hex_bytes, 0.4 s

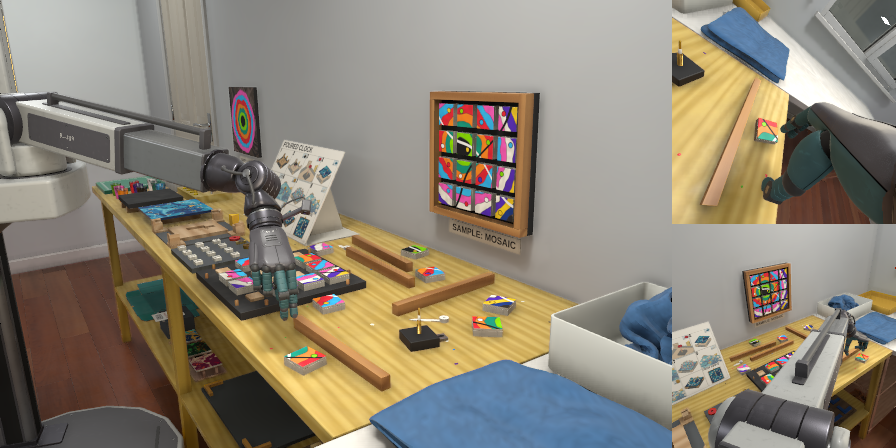R -109 400 948, 0 100 -2, 27 -2 -96, 72, tips 15 4 122, 24 91 123, 6 91 123, -8 32 78, -18 32 71. Base. Camera 1289, -1 26 96, 100 4 0

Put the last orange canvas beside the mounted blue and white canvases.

892A5281F83A81246A394800800800800800800800800800800800800800800800800800800
